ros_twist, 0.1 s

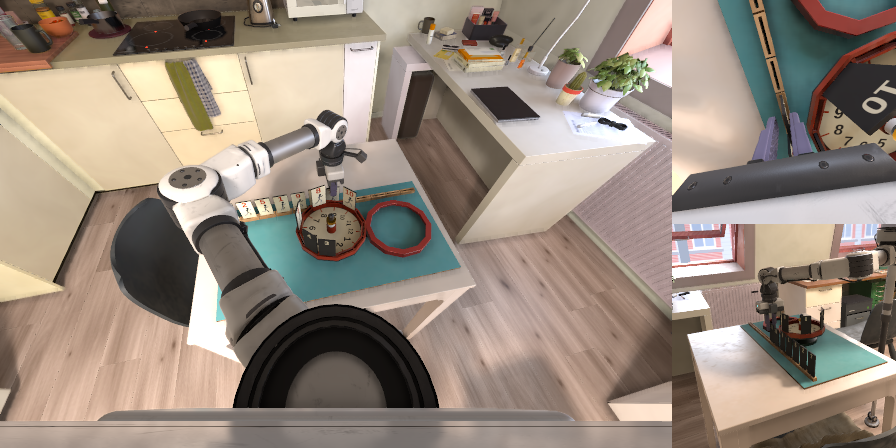R 801 11 838, 0 0 -100, -98 -21 0, 17. Base. Head 0 54. Camera 243 0 1420, 59 0 -81, 0 -100 0

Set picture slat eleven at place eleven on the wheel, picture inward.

twist: {linear: {x: 0.000, y: 0.006, z: -0.001}, angular: {x: 0.00, y: 0.00, z: 0.00}}
gripper: {position: 0.000}
cmd_vel: {linear: {x: 0.000, y: 0.000}, angular: {z: 0.00}}
head: {pan: 0.00, tilt: 0.00}
